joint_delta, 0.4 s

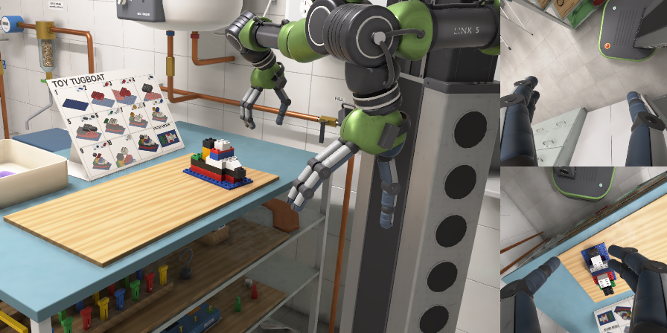R joints 75 -31 120 -40 -90 -89, 57 -415 209, 0 0 -100, 97 24 0, 70, tips 0 -44 144, 12 43 145, -12 43 145. L joints 1 -50 136 0 -109 -1, 148 223 247, 28 0 -96, -96 0 -28, 126, tips 0 75 145, 12 -74 147, -12 -74 147. Torso joints 832. Base. Camera 470 819 529, -28 -90 -32, -96 28 5

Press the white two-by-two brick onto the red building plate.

R509480518500489509501t500500500i500500500m500500500 L501500500500500499500 B500500500
